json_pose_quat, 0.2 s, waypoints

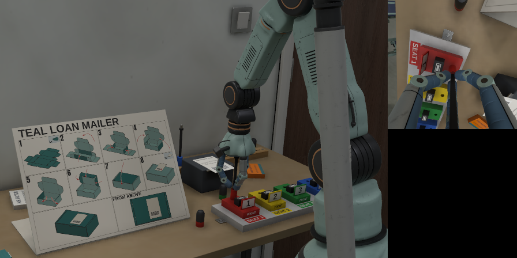R 282 -131 86, 0 -1 -100, 79 -62 0, 9, tips 0 -12 146, 11 7 147, -11 6 147. Base. Camera -342 1221 702, 47 -83 -30, -86 -50 5
{"arm": {"position": [0.282, -0.131, 0.086], "rotation": [0.003, 0.899, 0.438, -0.001], "gripper": 0.009, "thumb": [0.000, -0.012, 0.146], "index": [0.011, 0.007, 0.147], "middle": [-0.011, 0.006, 0.147]}, "base": [0.000, 0.000, 0.000]}

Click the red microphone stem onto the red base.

{"arm": {"position": [0.282, -0.131, 0.076], "rotation": [-0.001, 0.899, 0.438, 0.002], "gripper": 0.011, "index": [0.012, 0.007, 0.147], "middle": [-0.012, 0.007, 0.147]}}
